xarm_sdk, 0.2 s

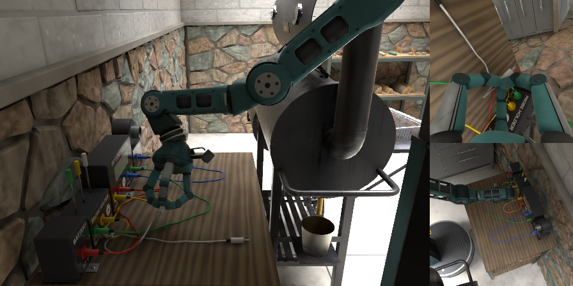R 556 -6 954, 24 69 -68, 85 19 49, 0, tips 0 -10 137, 4 3 134, -9 5 138. Base. Camera 493 626 1354, -8 -93 -37, -100 9 -2
arm.set_servo_cartesian([555.8, -6.2, 954.1, 144.1, -32.5, 124.1])
arm.set_gripper_position(0)
arm.move_thumb(0.0, -9.7, 137.5)
arm.move_index(4.4, 2.5, 134.0)
arm.move_middle(-8.8, 5.1, 138.0)
base.move(0.0, 0.0, 0.0)

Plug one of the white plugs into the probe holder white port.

arm.set_servo_cartesian([572.2, -19.3, 951.4, 143.8, -35.8, 107.3])
arm.set_gripper_position(67)
arm.move_thumb(0.0, 9.3, 121.3)
arm.move_index(-13.7, -7.5, 115.7)
arm.move_middle(15.2, -8.9, 112.9)
base.move(-0.1, 0.0, 0.0)
